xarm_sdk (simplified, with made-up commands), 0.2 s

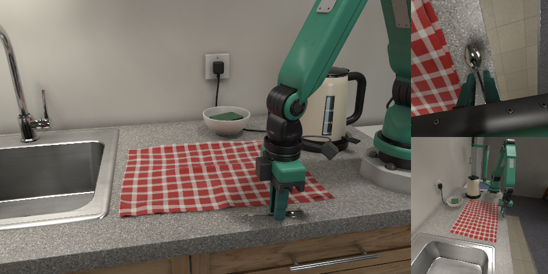R 183 314 17, 0 -1 -100, -68 73 0, 16. Camera -6 842 400, 52 -76 -38, -83 -56 -1
arm.set_servo_cartesian([182.9, 313.6, 16.6, -179.9, -0.4, -137.0])
arm.set_gripper_position(120)

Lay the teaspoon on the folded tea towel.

arm.set_servo_cartesian([182.9, 313.6, 12.6, -179.9, -0.4, -135.5])
arm.set_gripper_position(0)
